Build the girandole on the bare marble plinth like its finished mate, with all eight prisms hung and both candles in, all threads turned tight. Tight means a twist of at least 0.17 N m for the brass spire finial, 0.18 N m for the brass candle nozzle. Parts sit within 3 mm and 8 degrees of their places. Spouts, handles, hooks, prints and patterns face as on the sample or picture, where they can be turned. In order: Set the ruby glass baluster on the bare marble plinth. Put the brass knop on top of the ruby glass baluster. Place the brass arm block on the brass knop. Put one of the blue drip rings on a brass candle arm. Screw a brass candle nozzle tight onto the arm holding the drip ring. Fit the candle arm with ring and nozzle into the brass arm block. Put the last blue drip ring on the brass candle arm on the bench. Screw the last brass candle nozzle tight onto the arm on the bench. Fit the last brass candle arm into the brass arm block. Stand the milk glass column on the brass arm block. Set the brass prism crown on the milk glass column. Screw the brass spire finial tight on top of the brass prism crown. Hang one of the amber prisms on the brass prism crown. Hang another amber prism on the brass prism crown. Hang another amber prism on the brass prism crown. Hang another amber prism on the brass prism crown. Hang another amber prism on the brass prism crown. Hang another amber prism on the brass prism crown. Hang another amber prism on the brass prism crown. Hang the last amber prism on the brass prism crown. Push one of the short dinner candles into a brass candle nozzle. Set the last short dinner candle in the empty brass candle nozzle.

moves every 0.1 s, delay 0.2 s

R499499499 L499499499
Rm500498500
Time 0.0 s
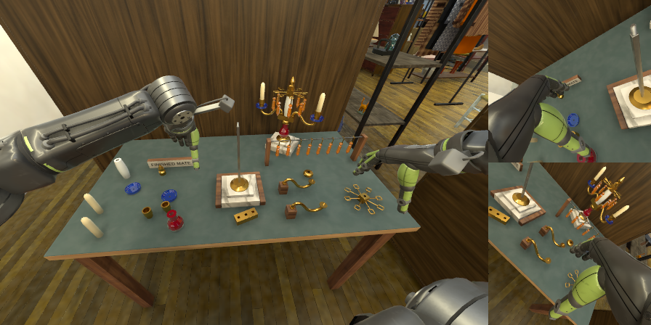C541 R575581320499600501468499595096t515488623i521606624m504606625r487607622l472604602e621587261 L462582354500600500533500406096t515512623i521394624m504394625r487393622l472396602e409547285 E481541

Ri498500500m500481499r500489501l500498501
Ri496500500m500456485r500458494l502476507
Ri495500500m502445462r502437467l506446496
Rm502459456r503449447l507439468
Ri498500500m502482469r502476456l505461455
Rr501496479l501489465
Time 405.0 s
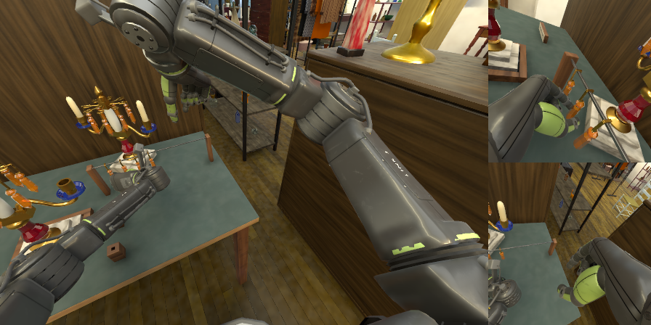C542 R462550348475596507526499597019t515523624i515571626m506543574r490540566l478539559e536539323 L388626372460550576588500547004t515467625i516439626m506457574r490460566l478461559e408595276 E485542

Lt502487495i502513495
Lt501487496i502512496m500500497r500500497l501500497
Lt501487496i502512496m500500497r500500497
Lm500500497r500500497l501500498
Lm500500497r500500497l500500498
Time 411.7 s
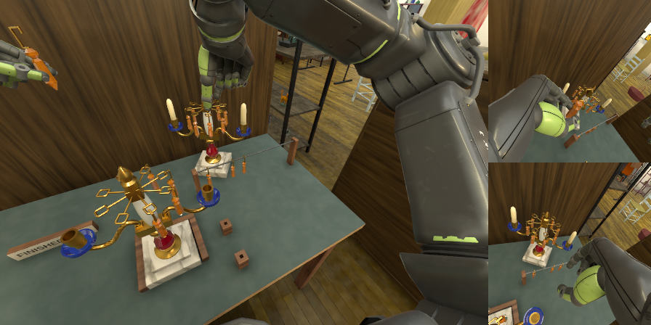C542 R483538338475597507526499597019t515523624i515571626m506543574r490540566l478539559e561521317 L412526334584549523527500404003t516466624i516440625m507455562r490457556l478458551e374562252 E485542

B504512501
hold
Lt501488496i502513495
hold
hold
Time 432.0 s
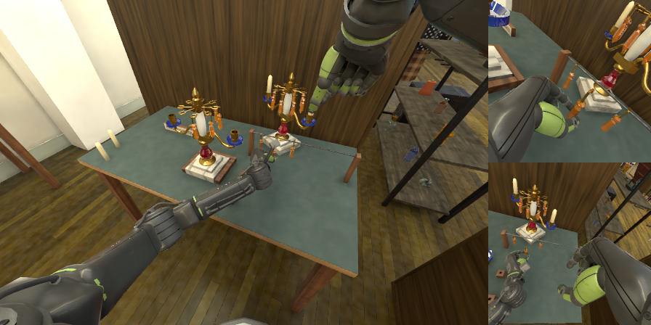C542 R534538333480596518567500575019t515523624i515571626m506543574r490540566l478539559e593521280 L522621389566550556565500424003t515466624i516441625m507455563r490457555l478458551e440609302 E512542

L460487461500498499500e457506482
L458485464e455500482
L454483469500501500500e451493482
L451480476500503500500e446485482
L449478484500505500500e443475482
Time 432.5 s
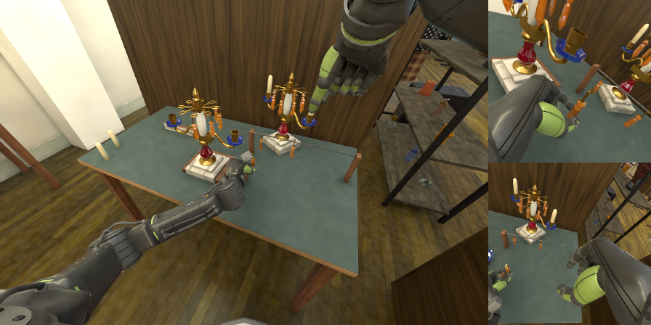C542 R534537333480596518567500575019t515523624i515571626m506543574r490540566l478539559e593521280 L500614368565550558567500425003t515466624i516441625m507455563r490457555l478458551e416611292 E512542

L448476492500506500500e441464481
L447474500500508500500e441453480
L448473507500510500500e446445478
L450473512500511500500e454441477
L451473516500511500500e464441477
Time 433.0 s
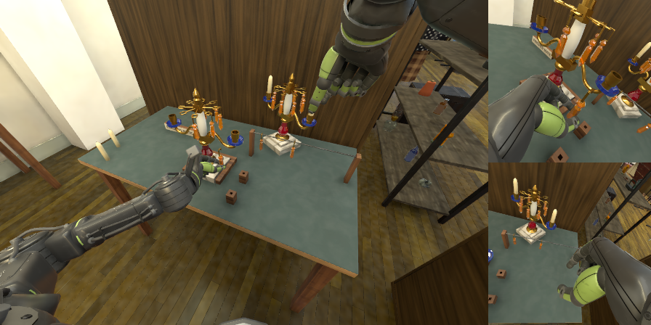C542 R534538333481596518567499575019t515523624i515571626m506543574r490540566l478539559e593521281 L473602363571550550558500418003t515466624i516441625m507455563r490457555l478458551e385590281 E512542

L454473518500510500500
L460475517501509500500
L465479516500509500500
L469480518500508500500
L473482520500508500500
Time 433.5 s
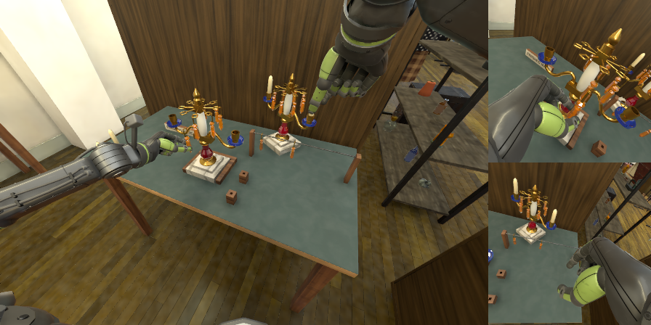C542 R534538334481596518567499575019t515523624i515571626m506543574r490540566l478539559e594521281 L448589372579550536541500409003t515466624i516441625m507455563r490457555l478458551e373566272 E512542

L484487520500507500500
L502495517
L512501512501501500500
L509501505
hold
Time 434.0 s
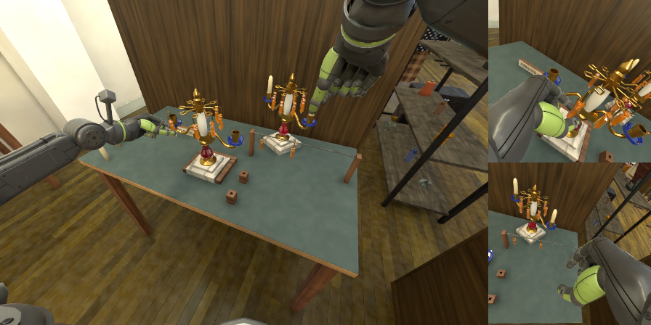C542 R535538334481596518567499575019t515523624i515571626m506543574r490540566l478539559e594521280 L440583382582550527531500405003t515466624i516441625m507455563r490457555l478458551e376568277 E512542

hold
hold
hold
hold
L502500499
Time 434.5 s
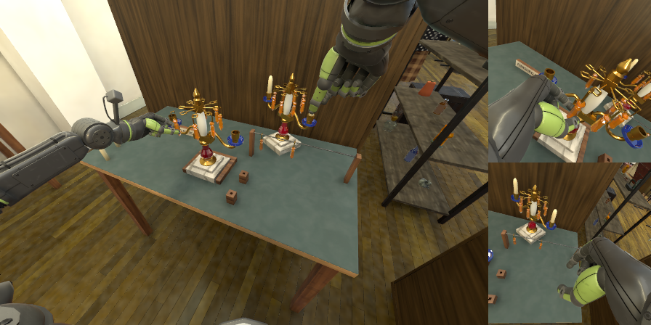C542 R535538333481596518567499575019t515523624i515571626m506543574r490540566l478539559e594521280 L441584383582550527531500405003t515466624i516441625m507455563r490457555l478458551e376569278 E512542

hold
L502499499
hold
hold
L504498502499500500500
L507497505
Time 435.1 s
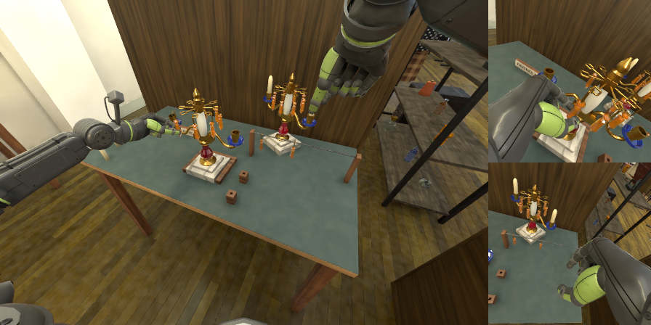C542 R535538333481596518567499575019t515523624i515571626m506543574r490540566l478539559e594521280 L442584383582550527531500405003t515466624i516441625m507455563r490457555l478458551e376569278 E512542

L509497506499500501500
L509498506
L507499504
L504500502
L502502500500500500500
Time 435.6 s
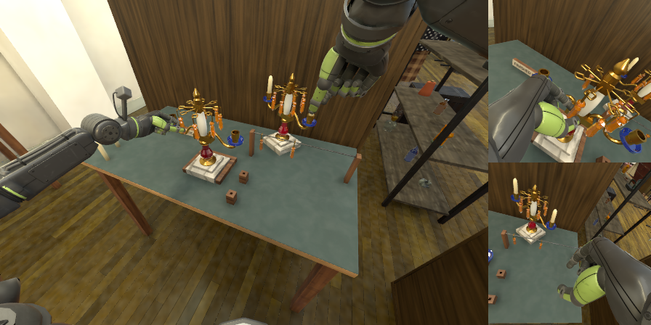C542 R535538333481596518567499575019t515523624i515571626m506543574r490540566l478539559e594521280 L446584386582551526531499405003t515466624i516441625m507455563r490457555l478458551e379572283 E512542

L501504499
L500506498
L500506498
hold
hold
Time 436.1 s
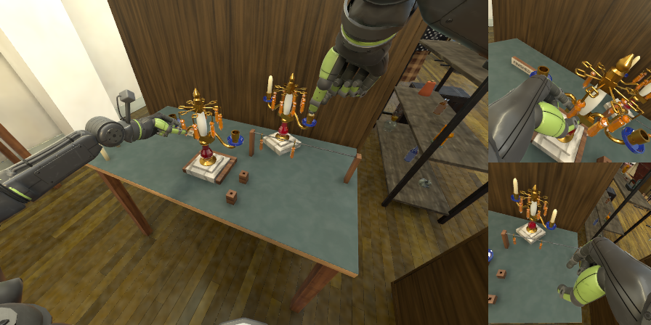C542 R534538333481596518567499575019t515523624i515571626m506543574r490540566l478539559e594521280 L446587386582551526531499405003t515466624i516441625m507455563r490457555l478458551e379573283 E512542

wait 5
Lt501494498i501506498
Lt501500500i500501500
Lt500502500i500498500
Lt500504500i500496500
Lt500510500i500490500m500500502r500501502l500501501
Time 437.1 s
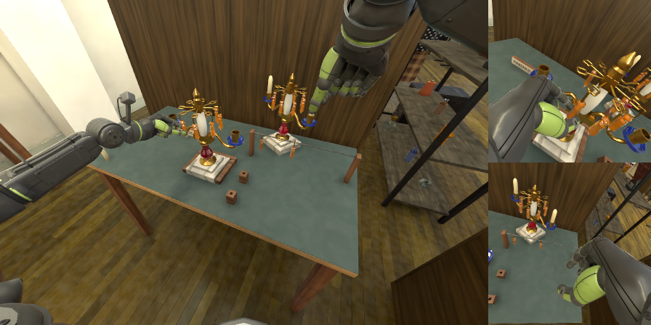C542 R534538333481596518567499575019t515523624i515571626m506543574r490540566l478539559e594521280 L446587386582551526531499405006t516468624i516440626m507455563r490457555l478458551e379573283 E512542

Li499490500m500500504r500502506l501502505
L501498499t500506500i499493500m500500506r500501504l500501504
Li499498500m500500506r500503504l501502504
Lm500500506r500501505l500501504
Lm500501504l501501504
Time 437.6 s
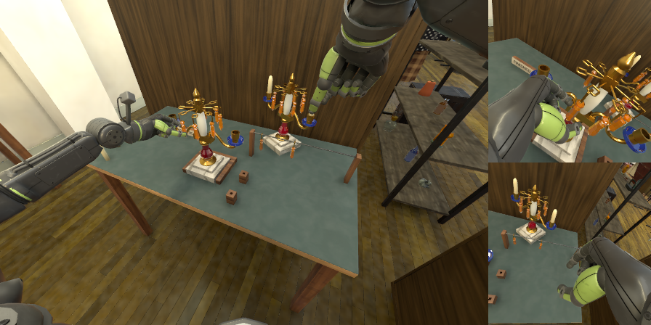C542 R534538333481596518567499575019t515523624i515571626m506543574r490540566l478539559e594521280 L446587386582551526531499405020t515477624i515429625m507455569r490459560l478460555e379573283 E512542

L496497496m499501503
L486495493r500500502
L476489490500500501500m500500501l500500501
L471482487499500503500m500500501
L481473484497501508500
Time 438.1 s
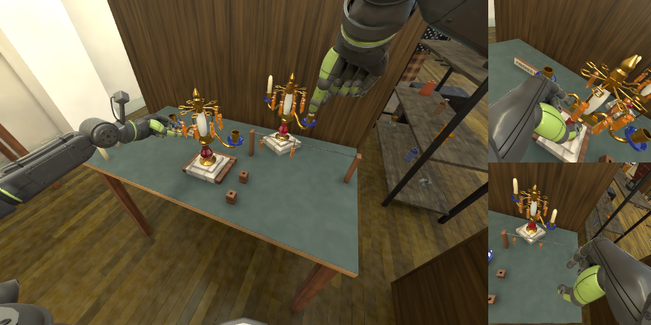C542 R534538333481596518567499575019t515523624i515571626m506543574r490540566l478539559e593521280 L440585384582551526531499405020t515478624i515429626m506457574r490460566l479461559e376569279 E512542

L499465482495501515500
L514461482494500521500
L521461483493500523500
L523463484493500523500
L524465485493500523500
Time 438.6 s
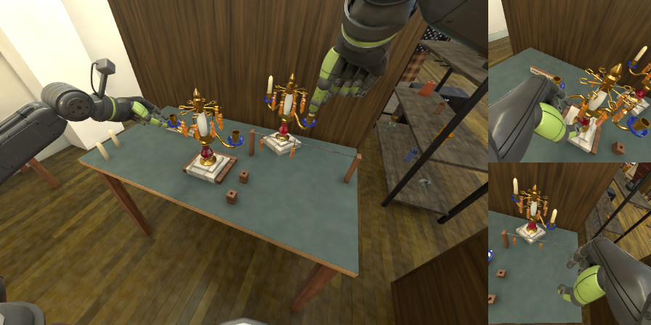C542 R535538334481596518567499575019t515523624i515571626m506543574r490540566l478539559e594521281 L439569375564574520531499405020t515478624i515429626m506457574r490460566l478461560e378564283 E512542

L524467485494500522500
L522470486494500519500
L518475488495500516500
L514480490496500513500
L509487493498500508500
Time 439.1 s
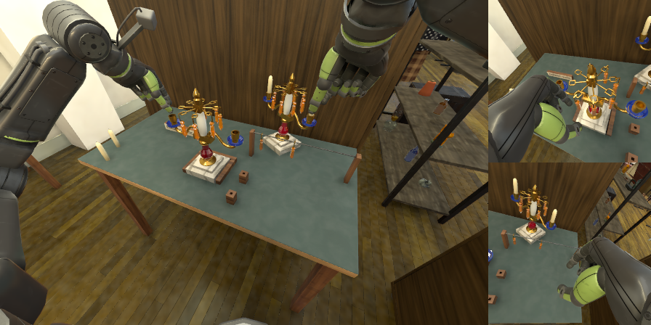C542 R534538333481596518567499575019t515523624i515571626m506543574r490540566l478539559e593521280 L448553368532594510532500405020t515478624i515429626m506457574r490460566l478461560e393556303 E512542

L505494497499500504500
hold
hold
hold
hold
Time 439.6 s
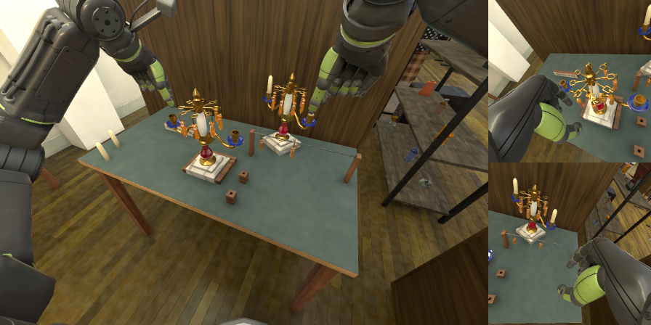C542 R534538333481596518567499575019t515523624i515571626m506543574r490540566l478539559e593521280 L451550366525597508532500405020t515478624i515429626m506457574r490460566l478461560e397552306 E512542

hold
hold
L501499499
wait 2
B500500495
B500500481
B500499463
B501499450
B501499446
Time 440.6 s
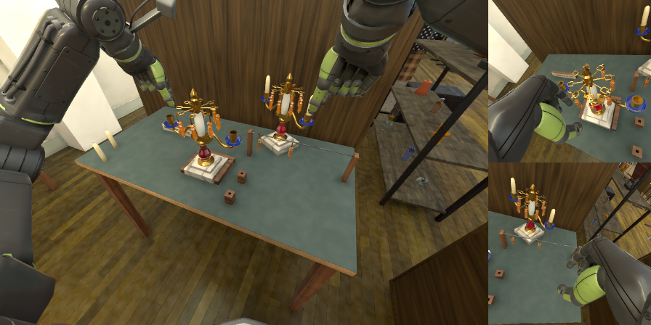C542 R534538333481596518567499575019t515523624i515571626m506543574r490540566l478539559e595521279 L451550366525596508532500405020t515478624i515429626m506457574r490460566l478461560e399552308 E512542

B500499450
B500499463
B500500482
L499499498
hold
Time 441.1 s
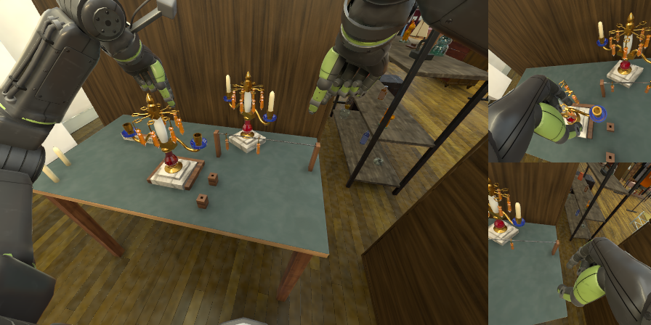C542 R534538333480596518567500575019t515523624i515571626m506543574r490540566l478539559e593521280 L451550366525597508532500405020t515478624i515429626m506457574r490460566l478461560e397552306 E512542

R500499499
hold
hold
L508506501501495497500t500499500i500502500
L515515504502490494500t500494499i501506499m500500499r500500499l500500499
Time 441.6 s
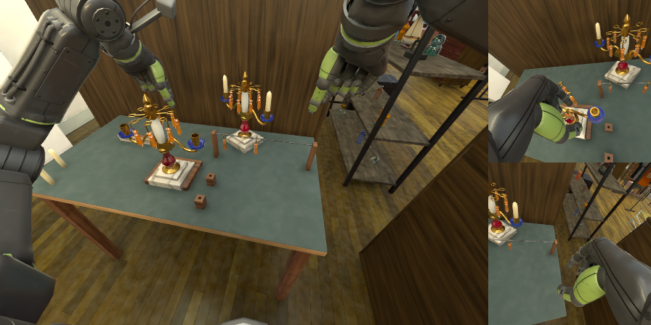C542 R534538333481596518567499575019t515523624i515571626m506543574r490540566l478539559e593521280 L451551366525596508532500405020t515478624i515429626m506457574r490460566l478461560e397553306 E512542

L522523508504486492500t500495500i500504500m500499500r500500501l501500500
L527527510505483491500t500496499i500504499m500499500r500499500
L531531510506481490500t500499500i500501500m500500501r500500501
L533534511508479490500t500497499i500504499m500501500r500500499
L534536511509478490500t500500501i500500501r500501500
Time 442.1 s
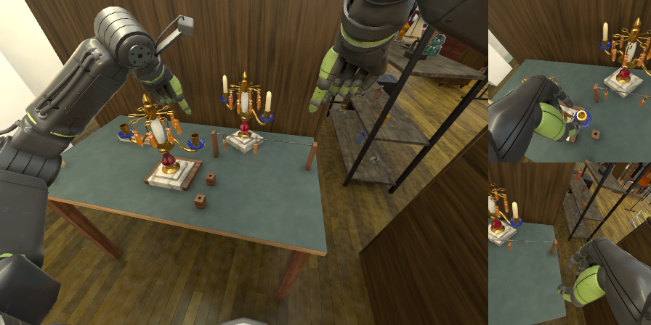C542 R534538333481596518567499575019t515523624i515571626m506543574r490540566l478539559e593521280 L461562371534592521553500415012t515472624i515434625m506456574r490460566l479461560e403561310 E512542

L532537510510479490500t500498500i500503500r500500499
L530540509511480490500t500503501i500498501m500499501r500500501e527526508
L528544508511480491500t500501500e529528506
L524548507512481492500e529532502
L520552506513483493500e527534498
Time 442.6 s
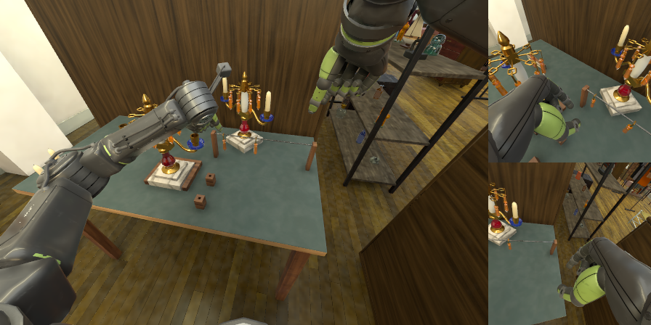C542 R534538333481596518567499575019t515523624i515571626m506543574r490540566l478539559e593521280 L478583379536579550582500442011t515472624i516435626m506457574r490460566l479461560e417575315 E512542

L514554506513484494500e523534494
L506553508513484495500r500500499e522532492
L495544518513483496500e523530491
L486532529511482497500e528529490
L480519535508483498500e531524491
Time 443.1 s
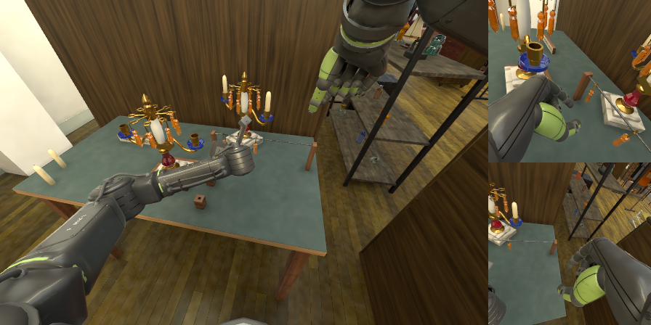C542 R534538333481596518567499575019t515523624i515571626m506543574r490540566l478539559e593521280 L485611385523560577596500471013t515472624i516433626m506456575r490460566l479461560e430593312 E512542

L479510537506486499500e531515495
L486508532503491500500e528507498
L494508523501496500500
L498504513
hold
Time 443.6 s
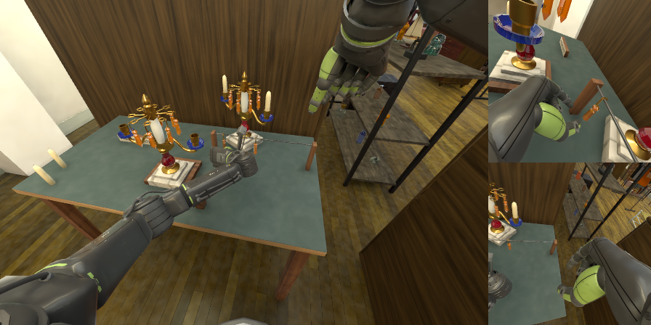C542 R534538333481596518567499575019t515523624i515571626m506543574r490540566l478539559e593521280 L476621403504550586600501495013t515472624i516433626m506456575r490460566l479461560e445600309 E512542

hold
L499497499
L499498500
L500502506
L501507512
